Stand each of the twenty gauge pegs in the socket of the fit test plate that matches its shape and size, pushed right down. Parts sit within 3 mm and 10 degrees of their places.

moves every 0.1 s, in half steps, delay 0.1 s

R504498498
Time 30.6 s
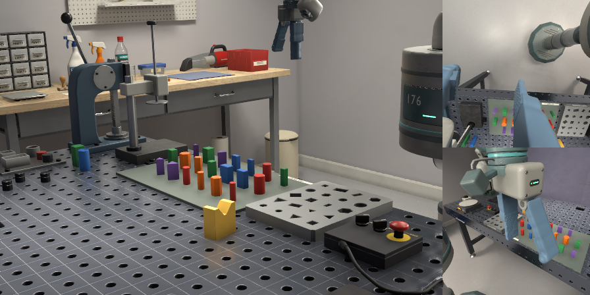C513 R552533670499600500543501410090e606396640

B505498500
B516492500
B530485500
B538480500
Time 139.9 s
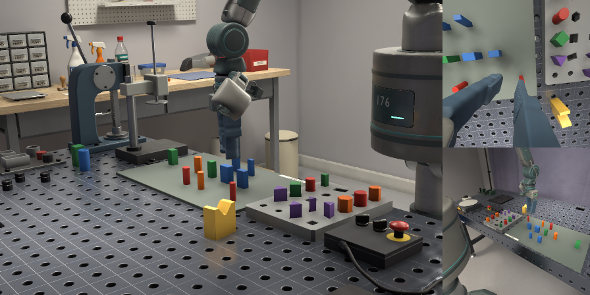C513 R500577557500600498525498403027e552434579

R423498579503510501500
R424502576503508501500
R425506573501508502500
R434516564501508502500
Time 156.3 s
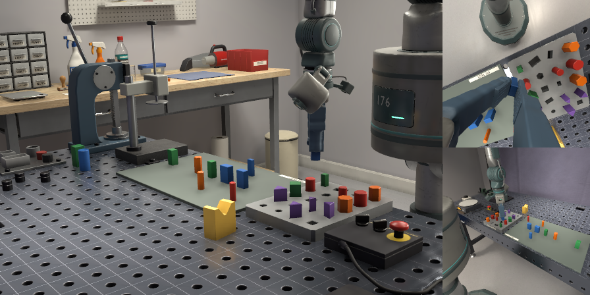C513 R551576559498600500499500400011e568419572

R574506425498462501500
R573516428498462501500
R560530441500470500500
R538546461500480500500
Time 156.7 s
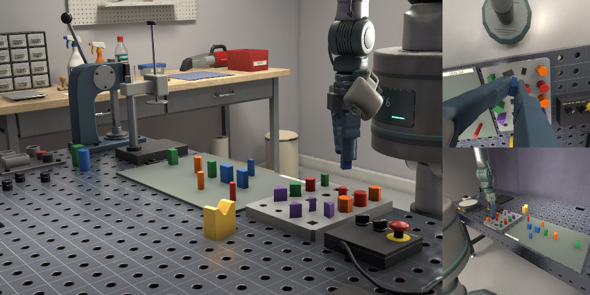C513 R566578544498600498525499403011e578420558

R520550481
R509542496498496501500
R504524503
R502508504500500500500
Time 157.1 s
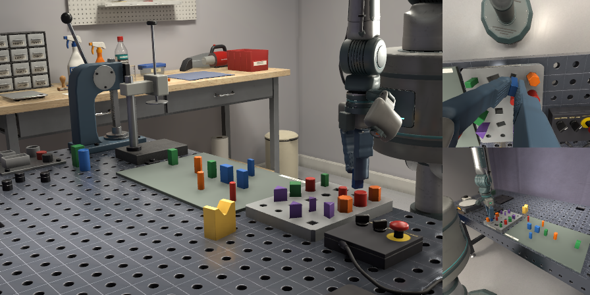C513 R570588539499600498532499405011e578428550

hold
hold
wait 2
R500504504
R501512506
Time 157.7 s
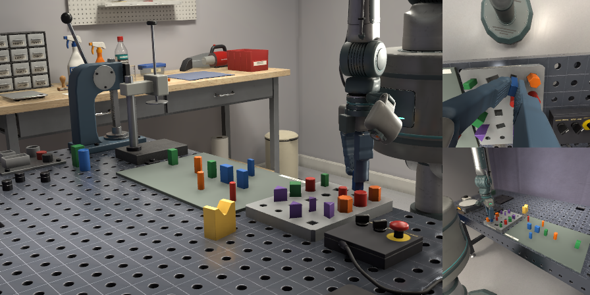C513 R570588539499600498532499405011e578430549

R500514504
R501514502501500502500
R501514502
R502516504
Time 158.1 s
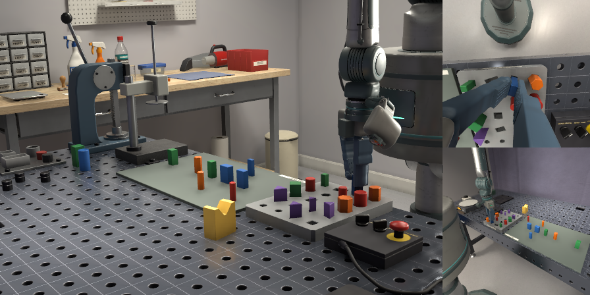C513 R570591539499600498531499405011e577432548

R502520504
R501516502
R501508502
R501502502
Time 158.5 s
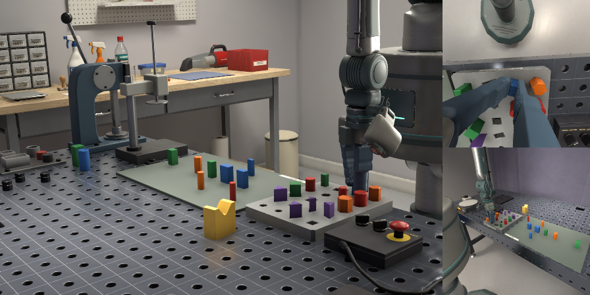C513 R570595540498600499531500405011e576436546

hold
hold
R501502502500500500510
R501502502498500501506
hold
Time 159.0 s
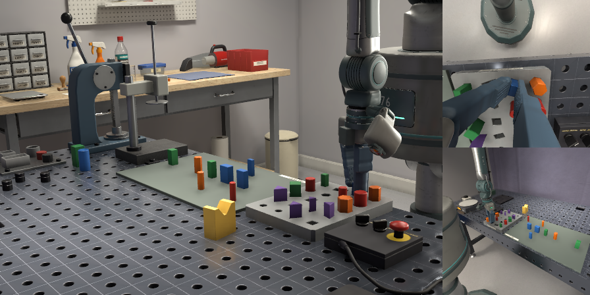C513 R570595540498600499531500405012e576436546

hold
R501496502500500500500
R502492499
R503480496
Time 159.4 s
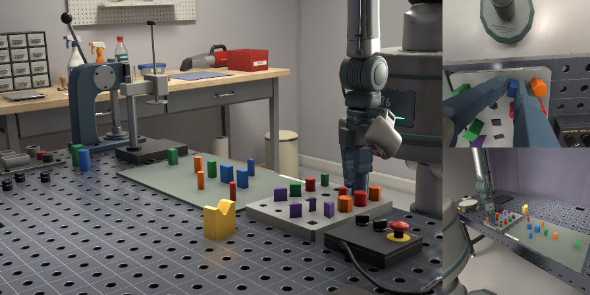C513 R570595540498600499531499405017e576437546

R504464498
R503456501
R502458504
R501462502499500498500
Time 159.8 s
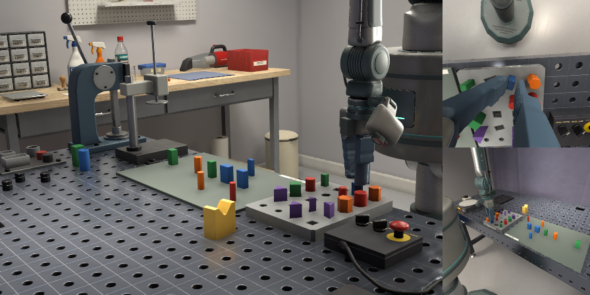C513 R570589539498600498532499405017e578431548

R501464502
R491462509500500500510
R466458530500502500500
R437458552503504501500
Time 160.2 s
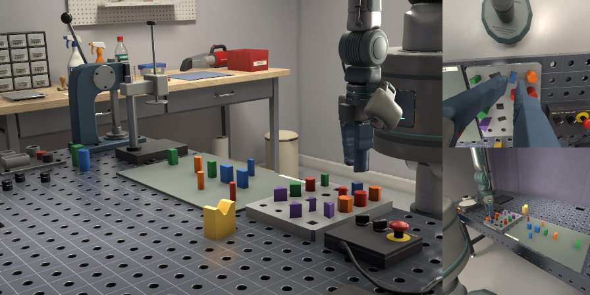C513 R569581540498600498532498405020e580424552

R417470566502506499500
R408486571500506500500
R406496572500506500500
R407498573501506502500
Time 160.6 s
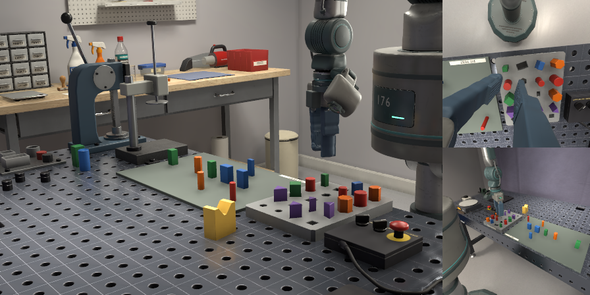C513 R552577553499600498528499404027e572420565

R407498573501506502500
R407498573500506500500
R406500572502506499500
R406500572503506501500
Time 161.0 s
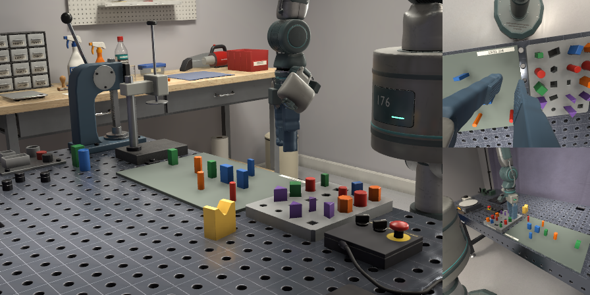C513 R532576567499600498524498403027e561421579

R408500571503506501500
R408498571501506502500
R408498571501506502500
R406498572501506502500
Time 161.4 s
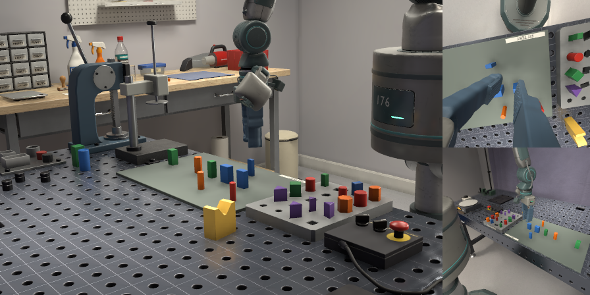C513 R513577582499600499520499402027e553425592

R406498572501506502500
R408500571501506502500
R411504567501506502500
R417510562503506501500
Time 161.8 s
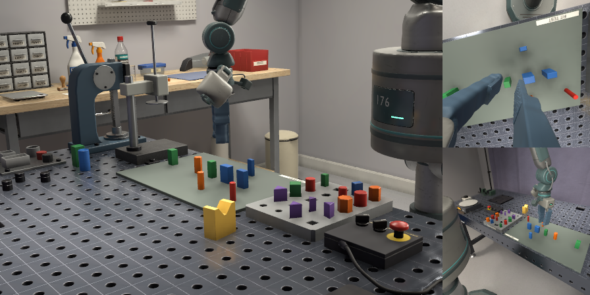C513 R494577596499600499516499401027e547432603

R432522552
R452530538501502502500
R476532519
R492524506
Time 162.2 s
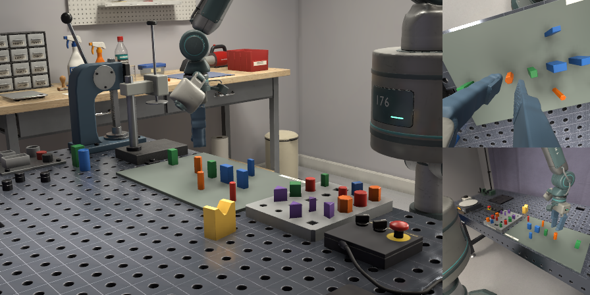C513 R480582606500600499513499401027e541442610

R500512500
hold
hold
R502506499
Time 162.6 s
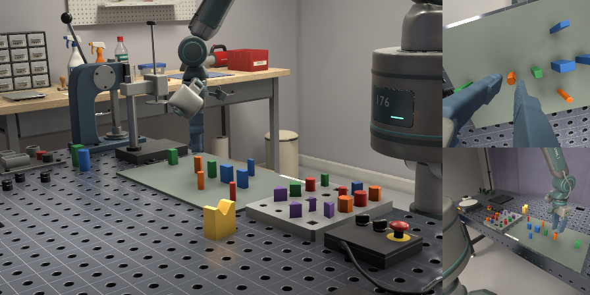C513 R480585607499600500513500401027e540445610

R502520499
R502532499
R504536498
R504530498
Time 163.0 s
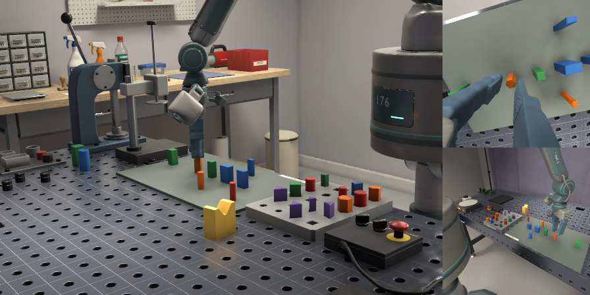C513 R480590607499600500513500401027e538449610

R504522500
R502510504
R502502504
R502498504
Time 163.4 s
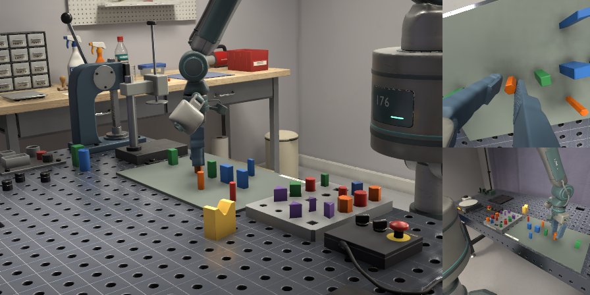C513 R480594607499600500513500401027e537453610

hold
R503498501500500500473
hold
hold
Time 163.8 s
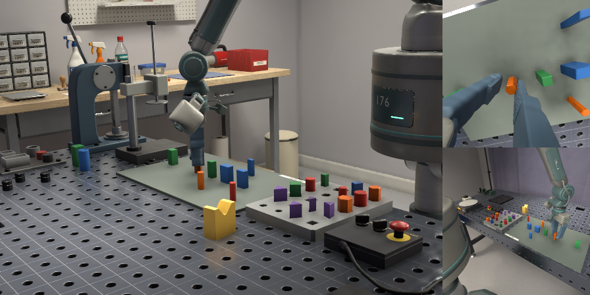C513 R480594607499600500513500401027e537453611

hold
hold
hold
R504490498
R504474498
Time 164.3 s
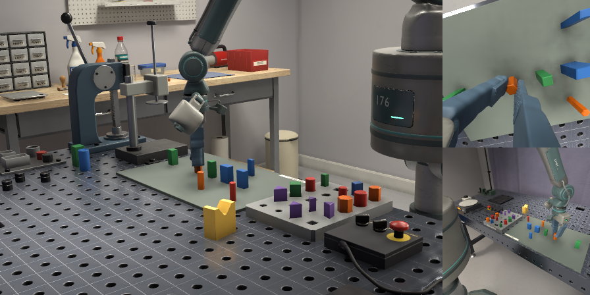C513 R480594607499600500513500401017e537453611

R504456498
R502442499
R513436489500504500500
R532432470500508500500
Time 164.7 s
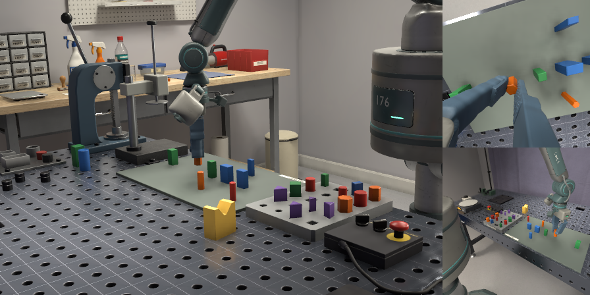C513 R480587607499600500513500401017e539447611

R555442450500512500500
R572462435499514498500
R580482428499516498500
R583494425499516498500
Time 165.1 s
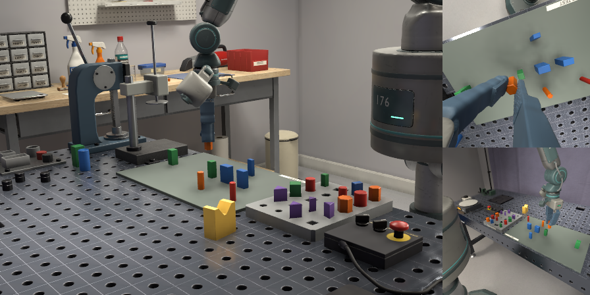C513 R489576599498600499505499400016e545434605

R583496425499516498500
R585498424497516499500
R585496424498516501500
R583496425498516501500
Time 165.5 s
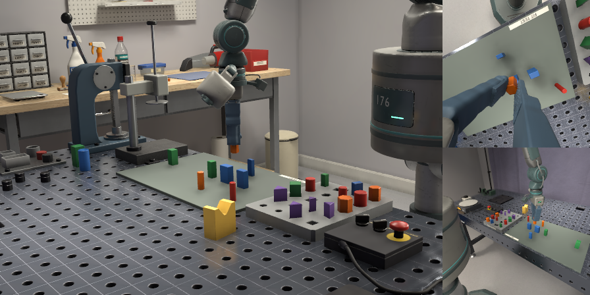C513 R505576583499600499494499400016e551428595

R583498425499516498500
R582498428499516498500
R583498425497514499500
R584498427498514501500
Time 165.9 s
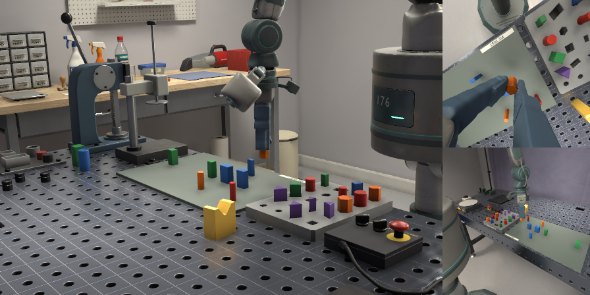C513 R522576568498600499482498402016e557424583

R582498428498516501500
R581498426498516501500
R580506428497516499500
R576516433497514499500
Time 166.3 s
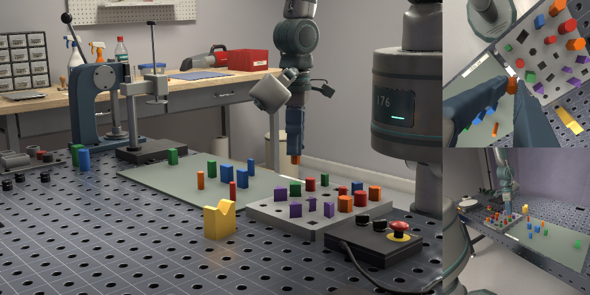C513 R539576553497600498471497404016e566422571

R561532447499512498500
R538546465
R519548484
R505536497498502501500
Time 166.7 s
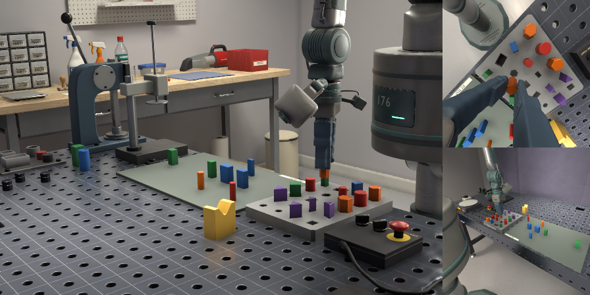C513 R551582541498600498464497407016e571426559

R502520504
hold
hold
hold
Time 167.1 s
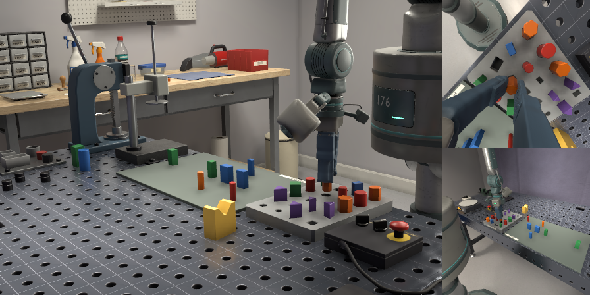C513 R552588541497600497463496407016e569431556

hold
hold
R500498504
R498498505
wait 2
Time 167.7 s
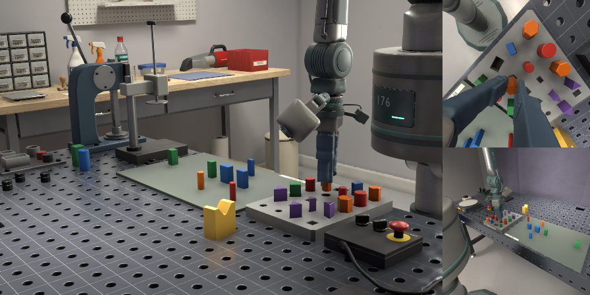C513 R551588541497600497463496407016e569431557

hold
R501504502
R501510502
R501514502
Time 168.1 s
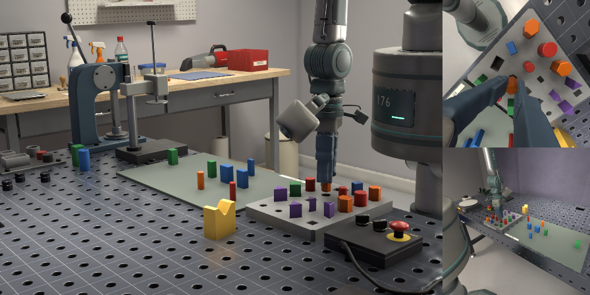C513 R551589541497600497463496407016e568431557

R501512502
R504514503
R502516504
R501520502
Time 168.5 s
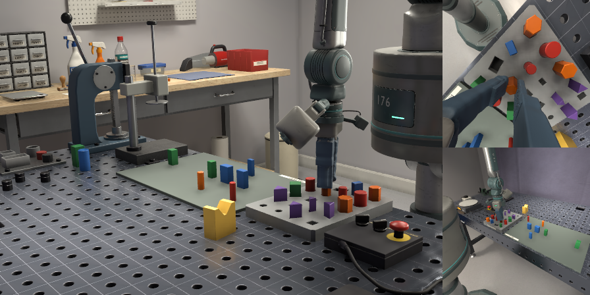C513 R551592541497600497463496407016e567434556

R501516502
R501510502
hold
hold
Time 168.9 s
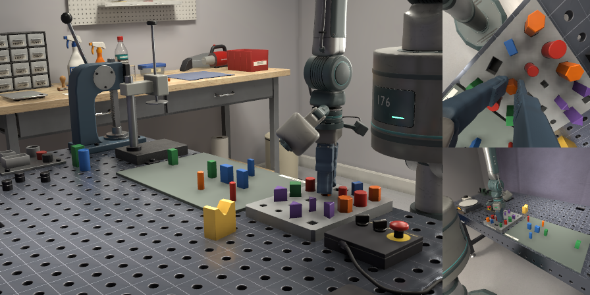C513 R551595541497600497463497407016e566437555

R501502502500500500510
R501502502500500500506
hold
hold
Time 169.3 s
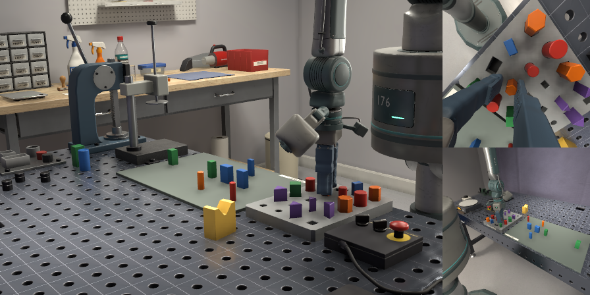C513 R551595541498600498463497407023e566437554

R501494502
R500492500
R499480498
R500466500
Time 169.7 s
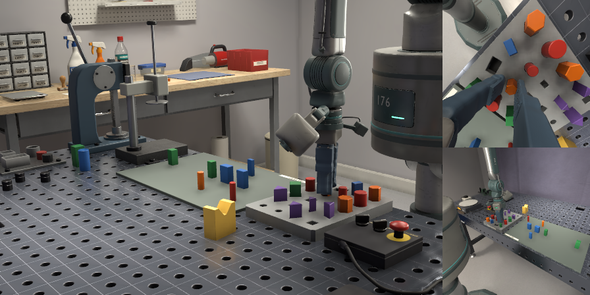C513 R551595541498600498463497407023e566437555

R500448500
R502434504
R487432513500504500504
R461440533500512500500
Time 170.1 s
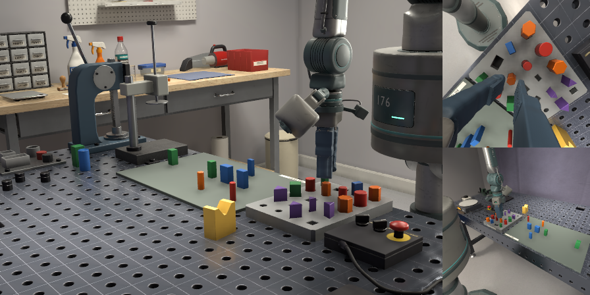C513 R551584540497600497463496407023e570429557

R436460555502518499500
R420478567502522499500
R416492569502524499500
R414496570500524500500
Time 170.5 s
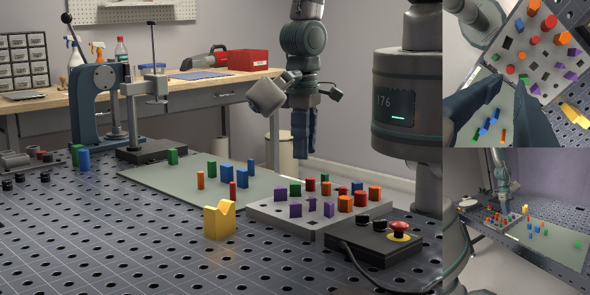C513 R537577551498600498451497413027e567423568

R416498569500522500500
R415498572502522499500
R416498569502524499500
R416498569502524499500
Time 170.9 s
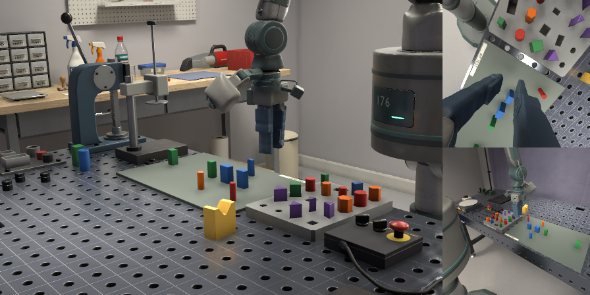C513 R520577565499600499438498422027e558425580

R417500566501524502500
R419506565501522502500
R428516558501520502500
R445526546502516499500
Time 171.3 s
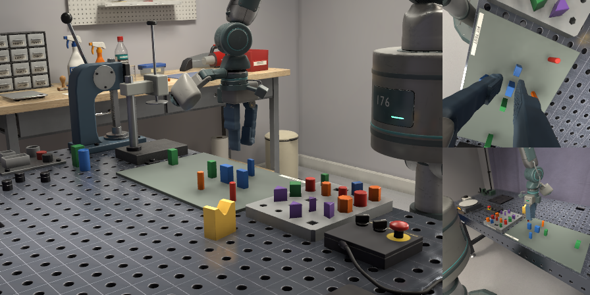C513 R501578580499600499425499434027e549432593

R465532529503512501500
R483530515
R496520504
hold
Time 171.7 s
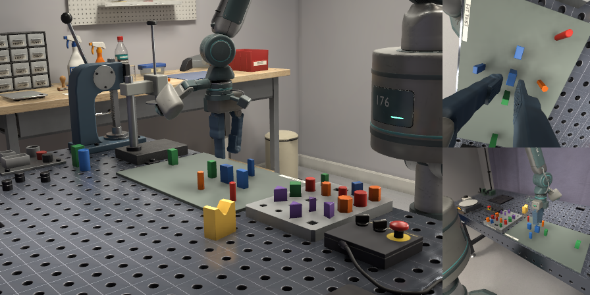C513 R496584584500600500421500439027e545438595

R504500498
hold
hold
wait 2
R504496498
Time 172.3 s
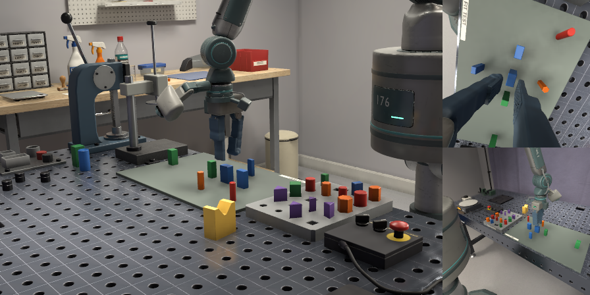C513 R496585584499600500421499438027e544439595

hold
R503496496
R504498498
hold
hold
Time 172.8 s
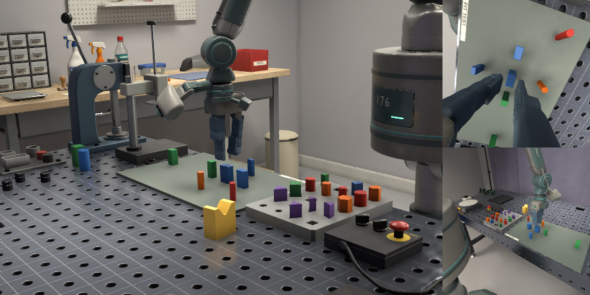C513 R496585584499600500421499438027e545439595

R502508499
R502520499
R503534501
R503536501
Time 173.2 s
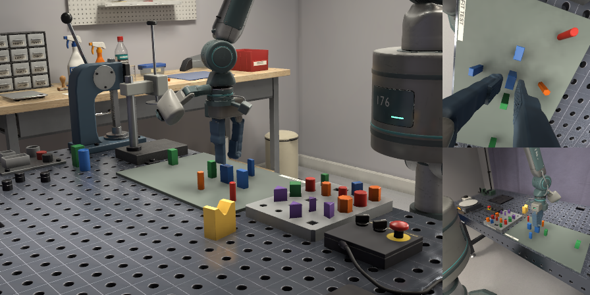C513 R496588584499600500421499438027e544441595

R504532500
R504520498
R504510500
R505502502
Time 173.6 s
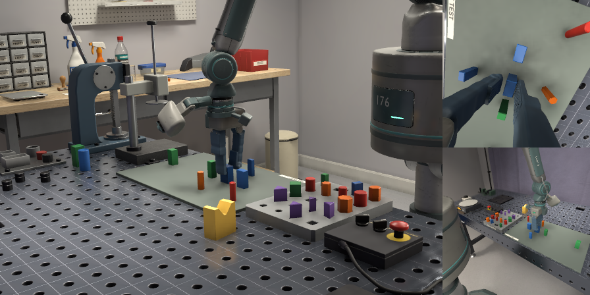C513 R496594584499600500421499438027e542446594

hold
hold
R503498501
R503498501500500500473
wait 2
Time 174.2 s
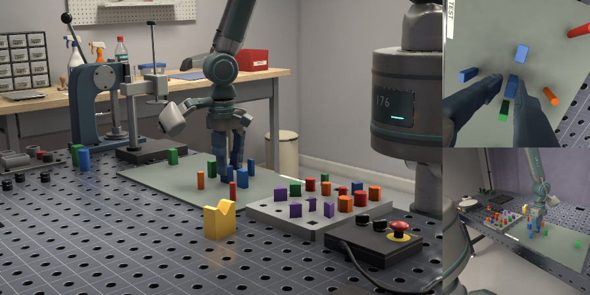C513 R496594584499600500421499438027e541446595

hold
hold
hold
R502488499
